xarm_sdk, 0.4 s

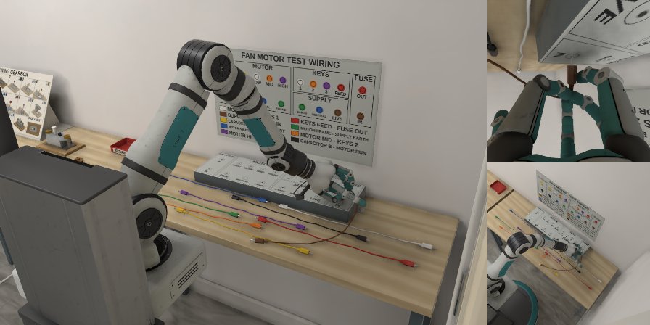R 662 -285 96, 50 -67 -54, 66 -11 75, 0, tips 0 -5 133, 29 -9 147, 5 4 133, -6 5 134, -111 -36 130. Base. Camera -489 -626 814, 75 47 -46, 51 -86 -5
arm.set_servo_cartesian([661.6, -284.8, 96.0, 125.9, 22.8, 52.5])
arm.set_gripper_position(0)
arm.move_thumb(0.0, -5.2, 133.4)
arm.move_index(28.9, -9.4, 146.7)
arm.move_middle(4.7, 3.8, 133.3)
arm.move_ring(-6.2, 4.9, 133.7)
arm.move_little(-111.2, -36.2, 129.6)
base.move(0.0, 0.0, 0.0)

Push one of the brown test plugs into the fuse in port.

arm.set_servo_cartesian([660.1, -268.7, 96.6, 126.1, 22.6, 52.5])
arm.set_gripper_position(36)
arm.move_thumb(0.0, 12.8, 116.1)
arm.move_index(28.6, -8.9, 146.9)
arm.move_middle(-6.9, -9.9, 118.3)
arm.move_ring(5.9, -8.2, 117.3)
arm.move_little(-111.5, -36.3, 129.4)
base.move(-0.2, 0.2, 0.0)
